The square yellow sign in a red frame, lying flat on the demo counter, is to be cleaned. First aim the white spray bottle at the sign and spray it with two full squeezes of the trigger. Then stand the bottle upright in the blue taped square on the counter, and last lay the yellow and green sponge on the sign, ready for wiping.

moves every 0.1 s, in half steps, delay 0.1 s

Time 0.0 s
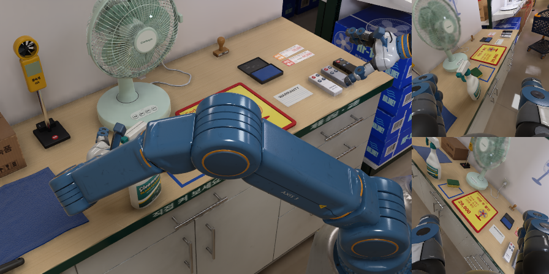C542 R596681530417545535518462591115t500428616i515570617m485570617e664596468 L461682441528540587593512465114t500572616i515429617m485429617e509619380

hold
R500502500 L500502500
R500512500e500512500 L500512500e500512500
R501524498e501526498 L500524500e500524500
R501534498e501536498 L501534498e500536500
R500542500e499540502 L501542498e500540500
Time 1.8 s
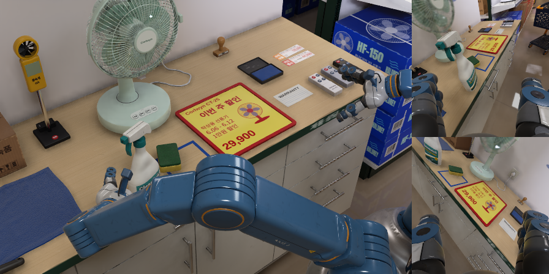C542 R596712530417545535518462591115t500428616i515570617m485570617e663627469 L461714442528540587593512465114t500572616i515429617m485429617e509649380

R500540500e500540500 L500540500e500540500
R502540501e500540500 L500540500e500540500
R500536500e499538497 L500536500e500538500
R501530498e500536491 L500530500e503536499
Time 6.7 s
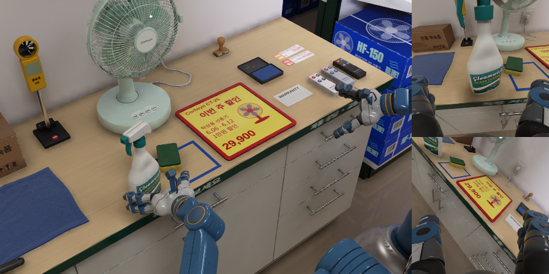C542 R596726530418545535518462591115t500428616i515570617m485570617e664641468 L470739467441531575579501562114t500582609i515420611m485420611e499730350

L530518540503466499500e475544610
L526516531500474500500
L517512519500482500500
L509504509
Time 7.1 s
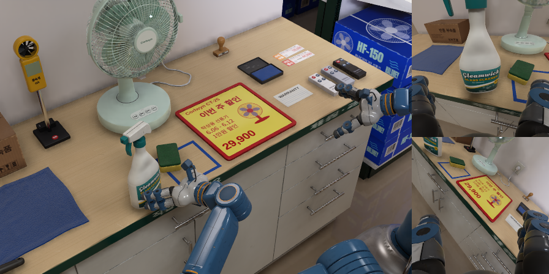C542 R596726530418545535518462591115t500428616i515570617m485570617e664642468 L476743476424531557560500580114t500582609i515420611m485420611e494740372

hold
hold
hold
L484506512t500495503i500505503m500505503
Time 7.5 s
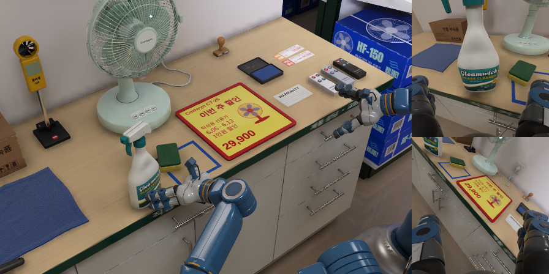C542 R596726530417545535518462591115t500428616i515570617m485570617e664641468 L477743477422531554557500582114t500582609i515420611m485420611e493740376

L468512521
L456516530t500495503i500505503m500505503
L451520535t500498501i500501501m500501501e500508521
L454520534t500493504i500506503m500506503e502512522
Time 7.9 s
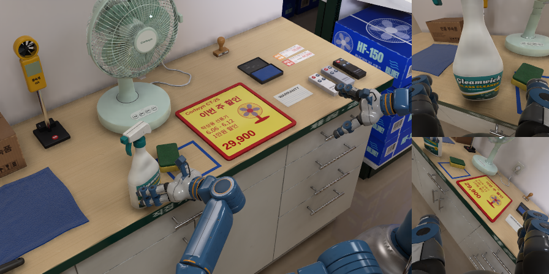C542 R596726530418545535518462591115t500428616i515570617m485570617e664641468 L471746481422531554557500582114t500577612i515423613m485423613e493740378

L458516530t500500501i500500501m500500501
L466512524t500500501i500501501m500501501
L474510518
L486506508i500501500m500501500
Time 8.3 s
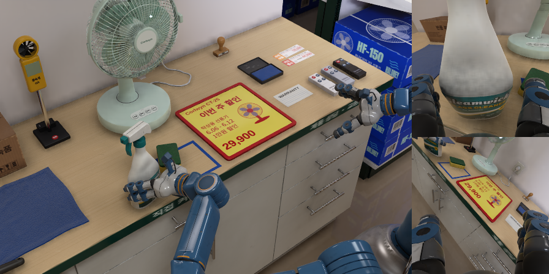C542 R596726530418545535518462591115t500428616i515570617m485570617e664641468 L461750489422531554557500582114t500576613i515425615m485425615e493741383

hold
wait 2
Lt500495503i500502502m500502502
Lt500493502i500504502m500504502
Lt500493502i500505502m500505502
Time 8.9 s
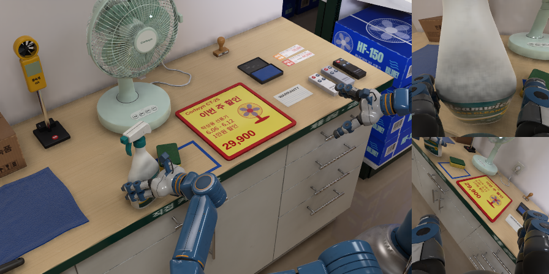C542 R596726530418545535518462591115t500428616i515570617m485570617e664641468 L460750489422531554557500582114t500575614i515426615m485426615e493741383

Lt500496501i500508502m500508502
Lt500495500i500505500m500505500
Lt500495500i500505500m500505500
Li500499500m500504500
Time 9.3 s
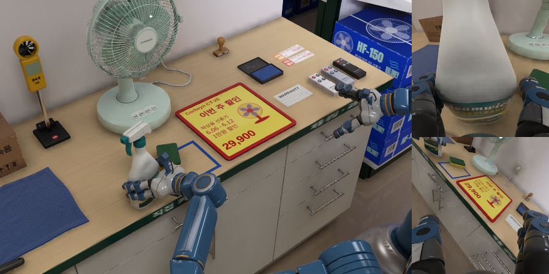C542 R596726530418545535518462591115t500428616i515570617m485570617e664641468 L460750489422531554557500582112t500568616i515433618m485433618e493741383

Lt500496500m500505500
Lt500496500m500499500
Lt500496500m500499500
Lt500496500
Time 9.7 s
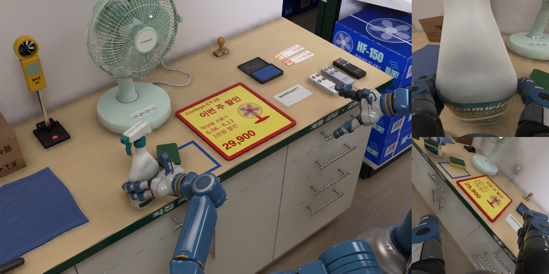C542 R596726530418545535518462591115t500428616i515570617m485570617e664641468 L459750489422531554557500582106t500562616i515431617m485435617e493741383

Lt500496500
Lt500496500
Lt500496500
Lt500496500
Li500503501m500504501
Lt500488501i500511504m500512503
Lt500480500i500519505m500519504
Lt500477499i500520504m500520503
Lt500477498m500521502
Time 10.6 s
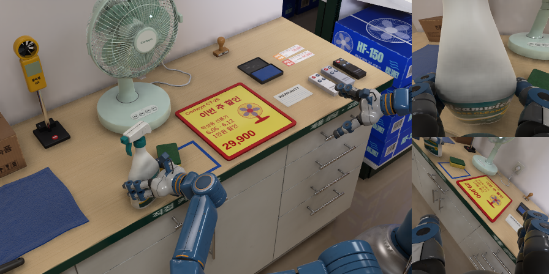C542 R596726530417545535518462591115t500428616i515570617m485570617e664641468 L460750489422531554557500582096t500555616i515436619m485437618e493741383

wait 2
L500480500t500476498i500515503
L500458500
L502434501e492468507
L505426498e492466507
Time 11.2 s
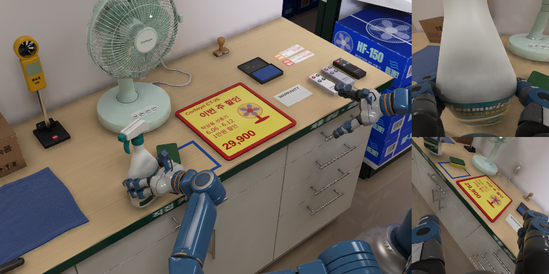C542 R596726530418545535518462591115t500428616i515570617m485570617e664641468 L459747489422531554557500582095t500555616i514437619m483437618e492739383

L504432497
L501450498
L500472500i503515503m503519502
L503488499
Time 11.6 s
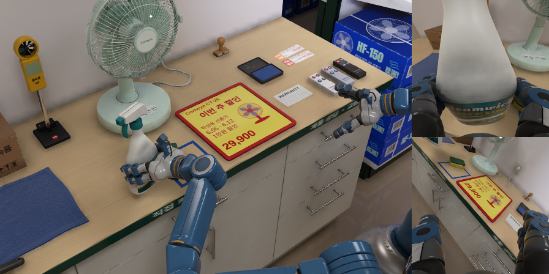C542 R596726530418545535518462591115t500428616i515570617m485570617e664641468 L460734489422531554557500582095t500555616i514437619m483437618e491732385

L503494499
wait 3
L502494497
hold
hold
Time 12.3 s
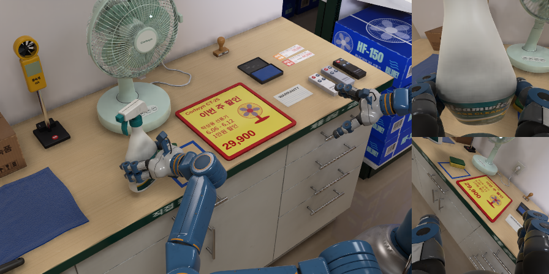C542 R596726530418545535518462591115t500428616i515570617m485570617e664641468 L459733489422531554557500582095t500555616i514437619m484437618e490731385

hold
R496500500492498502500t500504500i500495500m500495500 L516496500499508497500
R490500501484494505500t500511500i500489500m500489500 L533498502499516493500
R484500505476490507500t500508502i500498501m500498501 L547498506500524488500
R478500506467488509500t500509503i500494502m500494502 L558500507498530483500e502500476
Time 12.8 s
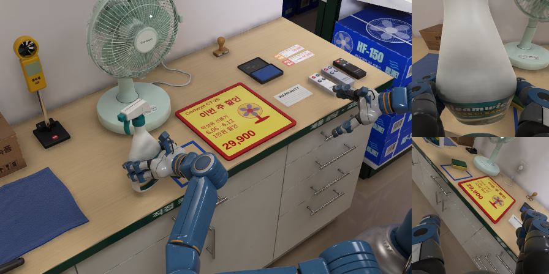C542 R595726530416545530516468593111t500432617i515566618m485566618e663642470 L463733489426533559562498578096t500555616i515437619m484437618e490731383

R473500508461486513500t500500499i500498499m500498499e488518551 L567500507499536481500
R471500507458484513500t500501498i500498499m500498499 L570500509500540479500
R473502508456484512500i500500498m500500498 L570500509498540478500
R471500507456484512500t500502499i500498499m500498499 L570500509498538478500
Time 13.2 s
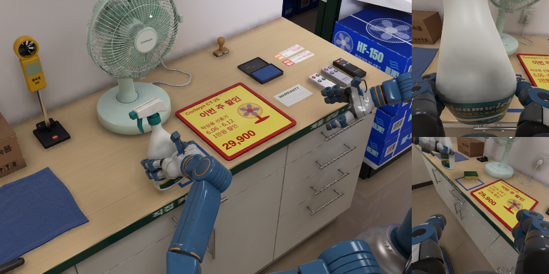C542 R589726532410543508507497600100t500438617i515561618m485561618e660646480 L477734492450543575580489560096t500555616i515437619m484437618e491730377

R471500507458484513500t500504501i500497501m500497501 L572500510498538478500e501494487
R471500507458484513500t500513502i500489502m500489502 L573500509498540478500e501500494
R470502509456484512500t500501500i500499500m500499500 L573500509500540479500e500496496
R471502507458484513500t500506500i500495500m500495500 L570500509500540479500e499498502
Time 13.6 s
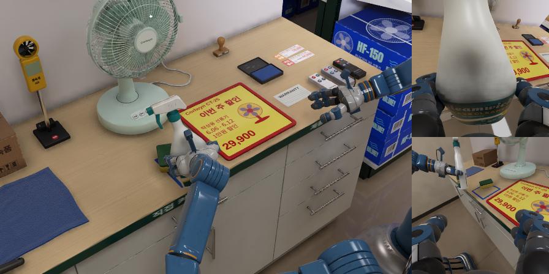C542 R583727533407535486495526596097t500440617i515560618m485560618e655653493 L490735494477550584590477538096t500555616i515436619m484437618e491728374

R471502507458484513500t500495498i500503498m500503498 L569502511498540478500i502514503m503520503
R471502507459484512500 L570500509499540477500
R471500507462486511500t500495499i500503499m500503499 L570500509499540477500
R476500505466488511500 L572500510500540479500e502540538
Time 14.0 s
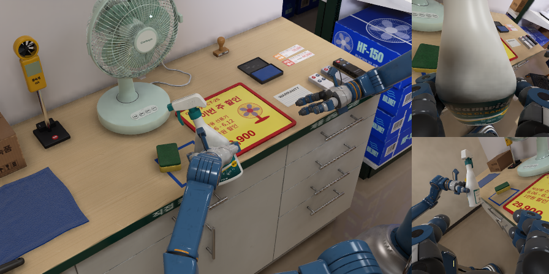C542 R575728536409516463478558578091t500443616i515557618m485557618e649665506 L508736496516551584592460507096t500555616i515436619m484436618e491729376

R482500504473492508500 L572500510500538479500
R487500502481494505500 L572500510498538478500
R496500500491496504500 L572500510498540478500
L572502510499540477500
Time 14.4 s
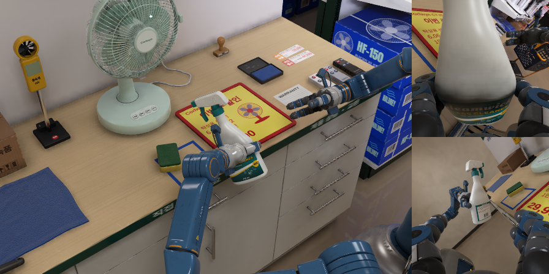C542 R571728537411501454469571562095t500440616i515558617m485558617e645673512 L523737499548547574582446481096t500554616i515436618m485436618e492738386

L572502510500540479500
R501498498 L570502509500538479500
L569502511498538478500
L569502511498538478500
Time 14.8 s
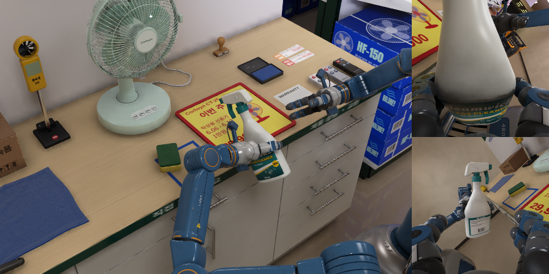C542 R570728537411500453468572561095t500440616i515558617m485558617e644674513 L539738502575536555562433459096t500554616i516435618m485436617e495746400

L568502510499536481500t500478498i501515503m502522503
L561500509500532484500
L547500506501526487500
L532500504500518491500
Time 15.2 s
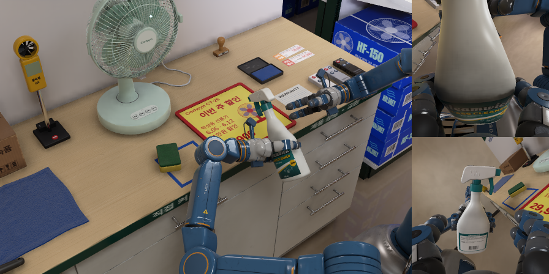C542 R570728537411500454468572562095t500440616i515558617m485558617e644674513 L554740505592524531538425446096t500554616i516435618m485435617e501751415

L515498502500508496500
L505496498
hold
hold
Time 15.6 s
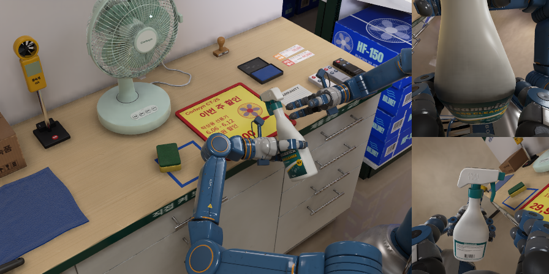C542 R570728537411500454468572562095t500440616i515558617m485558617e644674513 L558740505595520523530423443096t500554616i515435618m485435617e503753419

hold
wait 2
R502498497
hold
R501498498
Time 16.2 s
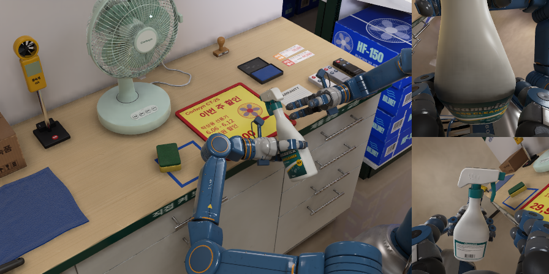C542 R571728537411500453468572562095t500440616i515558617m485558617e645674512 L558740505595520523530424443096t500554616i515435618m485435617e503753419

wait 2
R487498490t500505500i500495500m500495500
R470498483
R458500477t500505500i500495500m500495500
R451500473i500498500m500498500
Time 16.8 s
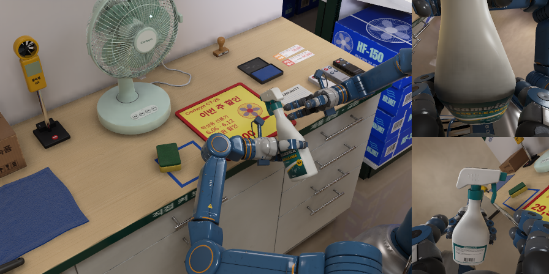C542 R567728535411500454468572562090t500443616i515555617m485555617e643674512 L558740505595520523530424443096t500554616i515435618m485435617e503753419

R453500474501500503500t500508500i500493500m500493500
R457500474t500502500i500498500m500498500
R463500480i500499500m500499500
R472498484t500498500
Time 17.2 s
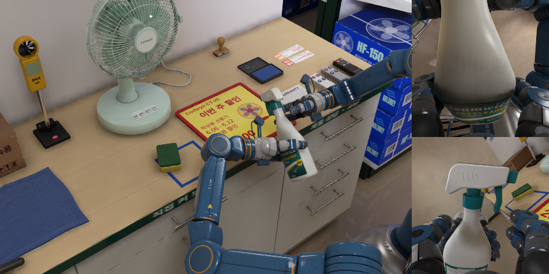C542 R557728530412499453467571562079t500449616i515551617m485551617e639674512 L558740505595520523530424443096t500554616i515435618m485435617e503753419

R487500490
Ri500501500m500501500
R501498498
hold
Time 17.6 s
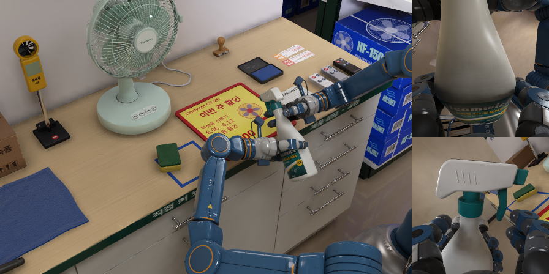C542 R553728528412499453467571562082t500447616i515552617m485552617e637674512 L558740505595520523530424443096t500554616i515435618m485435617e503753419

Rt500503500i500497500m500497500
Rt500508500i500491500m500491500
Rt500512500i500488500m500488500
Rt500512500i500488500m500488500
Rt500512500i500488500m500488500
Rt500512500i500488500m500488500
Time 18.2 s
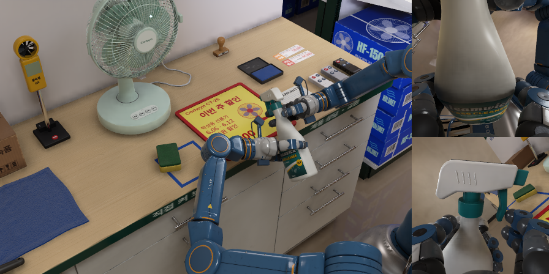C542 R553728528412499453467571562063t500456616i515542617m485542617e637674512 L558740505595520523530424443096t500554616i515435618m485435617e503753419

Rt500501500i500501500m500488500
Rt500499500m500488500
Rt500506498i500494498m500499499
Rt500515496i500487497m500495497
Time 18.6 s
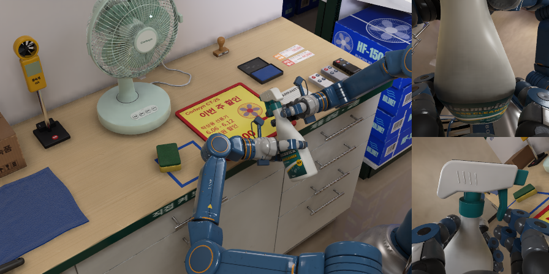C542 R553728528412499453467572562054t500460617i515541618m485532618e637674512 L558740505595520523530424443096t500554616i515435618m485435617e503753419

Rt500522492i500481495m500491495
Rt500522491i500480494m500489495
Rt500521491i501480494m500490496
Rt500519493i502482495
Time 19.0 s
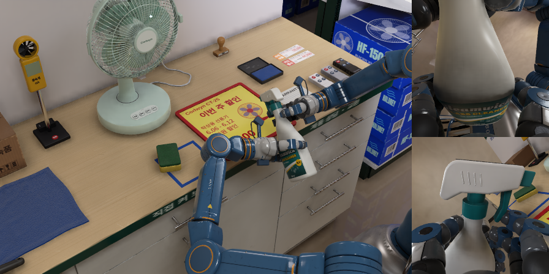C542 R553728527412499453467572561039t500467615i514535616m485522614e637673512 L558740506595520523530423444096t500553616i515434617m484435617e503753419

Ri503483495m500496499 L502492497503502499500i501517504m503525503
hold
R502500501t500518493i503482495m500498500
Rt500518492
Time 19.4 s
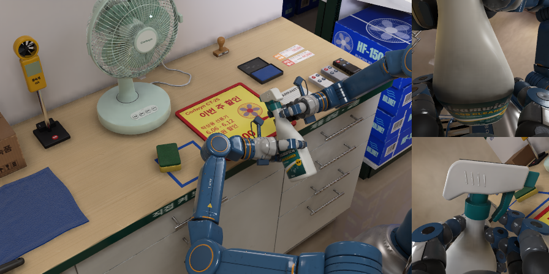C542 R553728527412499453467572561034t500469615i513534616m485517612e637673512 L558740506595520523530423444096t500552616i514433617m484434617e504753419

R503500499m500498499
R503498499i504481494m500497499
R503498499
R503498499
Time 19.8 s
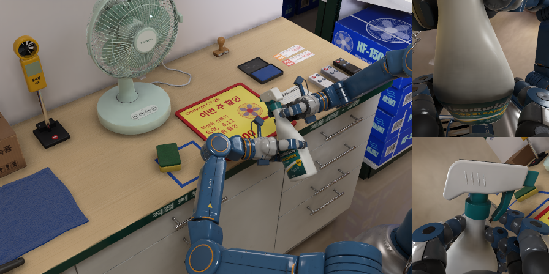C542 R553727527411499454467572561033t500469615i514534617m485517613e638673512 L558740506595520523530423444096t500552616i515433617m484434617e504753419

R503498499
R503496499
hold
R502496497t500519492i503480493m499495498
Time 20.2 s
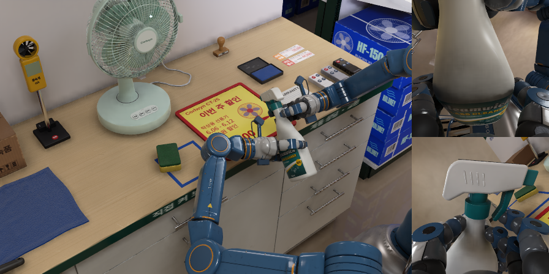C542 R553727527411499454468572561033t500469615i514533617m485517613e638672511 L558740506595520523530423443096t500552616i515434617m485434617e503752419

hold
hold
hold
R500500500t500514494i502484495m499496497
R500502500t500505498i501494499m500498499
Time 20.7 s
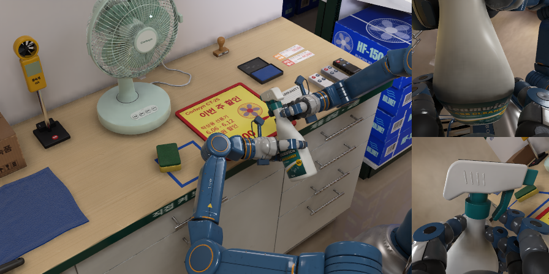C542 R553727527411500454468572561033t500470615i515534617m485517613e638672511 L558740505595520523530424443096t500552616i515434617m485434617e503752419

R501502503t500499500i500501500m500501500
R501502503t500499500
R499502502t500500499i501500499m500503500
R500502500t500501499i500497499m500504500
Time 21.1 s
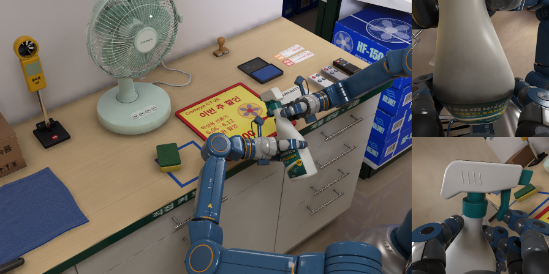C542 R553727527411499454467572561042t500465616i514540618m485517613e638673511 L558740505595520523530424443096t500552616i515434617m485434617e503753419

R500502500t500498499i500499499m500509502
R500504500t500492499i501504499m500519504
R500502500t500492499i501505499m499520504
Rt500492500
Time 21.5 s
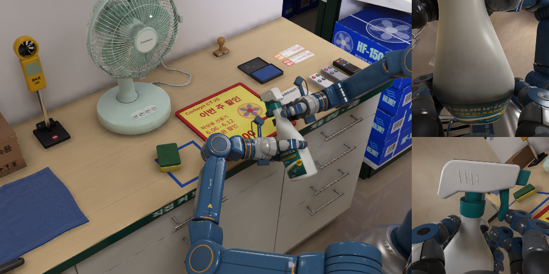C542 R553728528412499453467572562054t500459616i515543617m485528615e637674512 L558740505595520523530423443096t500552616i515434617m485434617e504753419

Rt500497500i500501500m499510501
Rt500501500i500498500
Rt500503500m500497500
Rt500508500i500492500m500490500
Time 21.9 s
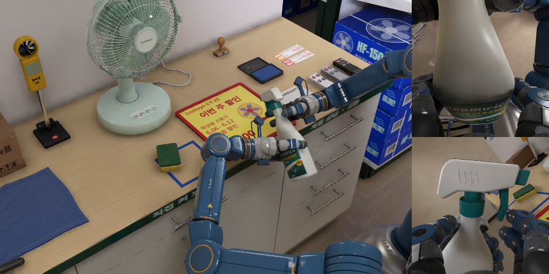C542 R553728528412499453467571562065t500455616i515545617m485540617e637674512 L558740505595520523529423443096t500552616i515434617m485434617e504753419

R502496497t500512500i500488500m500488500
Rt500512500i500488500m500489500
R502496497t500505500i500499500m500494500
R502496497t500506498i500494499m500497499
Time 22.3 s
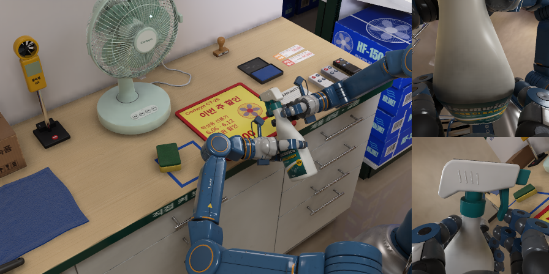C542 R553728528412499453467571562050t500462616i515541618m485529617e637673512 L558740505595520523530423443096t500552616i515434617m485434617e504753419

R502496497t500513495i500487497m500493497
R502496497t500519492i500479494m500489494
R502496497t500517493
R502496497t500518493i501480495m500490496
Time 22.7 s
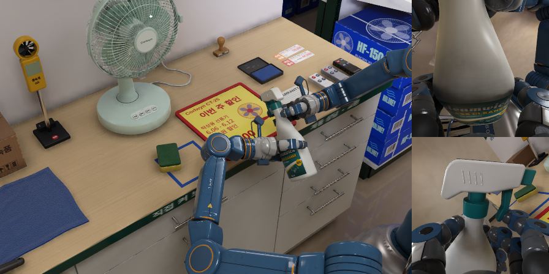C542 R553727527411499453467572561042t500467615i515539617m485524615e638673512 L558740506595520523530423443096t500552616i515434617m485434617e504753419

hold
R503496499t500516494i501483496
R503496499i502483495m500494499
Rt500516493i502482494m500494498
